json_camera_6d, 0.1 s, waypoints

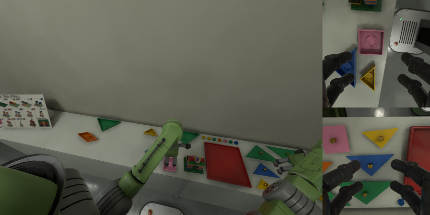R 659 332 580, 0 71 70, -98 -12 12, 43, tips 19 -30 147, 18 29 146, -18 29 146, -18 -29 146. L 53 270 610, 3 72 70, -10 70 -71, 71, tips 19 43 147, 18 -43 147, -18 -42 146, -18 43 146. Base. Camera 818, 0 -72 -70
{"right": {"position": [0.659, 0.332, 0.580], "rotation": [-0.175, 0.688, -0.704, -0.985, -0.125, 0.123], "gripper": 0.043, "thumb": [0.019, -0.030, 0.147], "index": [0.018, 0.029, 0.146], "middle": [-0.018, 0.029, 0.146], "ring": [-0.018, -0.029, 0.146]}, "left": {"position": [0.053, 0.270, 0.610], "rotation": [0.995, 0.046, -0.089, -0.096, 0.696, -0.711], "gripper": 0.071, "thumb": [0.019, 0.043, 0.147], "index": [0.018, -0.043, 0.147], "middle": [-0.018, -0.042, 0.146], "ring": [-0.018, 0.043, 0.146]}, "base": [0.000, 0.000, 0.000]}

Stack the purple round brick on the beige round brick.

{"right": {"position": [0.660, 0.332, 0.581], "rotation": [-0.174, 0.687, -0.705, -0.985, -0.135, 0.112], "gripper": 0.043, "thumb": [0.019, -0.031, 0.147], "index": [0.018, 0.030, 0.146], "middle": [-0.018, 0.029, 0.146], "ring": [-0.018, -0.030, 0.146]}, "left": {"position": [0.029, 0.268, 0.610], "rotation": [0.995, 0.065, -0.070, -0.096, 0.694, -0.714], "gripper": 0.070, "thumb": [0.019, 0.044, 0.147], "index": [0.018, -0.044, 0.147], "middle": [-0.018, -0.042, 0.146], "ring": [-0.018, 0.043, 0.146]}, "base": [0.000, -0.001, 0.000]}
